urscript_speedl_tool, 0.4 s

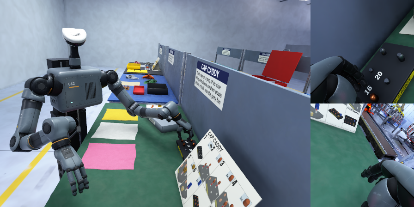R -277 535 580, 0 100 0, 74 0 -67, 96, tips 17 -13 122, 29 106 123, 6 107 125, -18 107 121. L 224 590 1037, 3 100 2, -97 2 23, 29, tips 17 -24 123, 26 -69 124, 6 -69 125, -13 -40 67. Base. Camera 665, 2 33 94, 100 -6 0

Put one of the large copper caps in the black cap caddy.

speedl(in_tool([0.000, 0.000, 0.000, 0.00, 0.00, 0.00]), a=5) # right
rq_move(0) # right
set_thumb([0.000, 0.000, 0.000]) # right
set_index([0.000, 0.000, 0.000]) # right
set_middle([0.000, 0.000, 0.000]) # right
set_ring([0.000, 0.000, 0.000]) # right
speedl(in_tool([-0.159, 0.059, -0.064, -0.04, 0.05, -0.26]), a=5) # left
rq_move(178) # left
set_thumb([0.000, 0.000, 0.000]) # left
set_index([0.000, 0.000, 0.000]) # left
set_middle([0.000, 0.000, 0.000]) # left
set_ring([0.000, 0.000, 0.000]) # left
set_base([0.000, 0.000, 0.000])
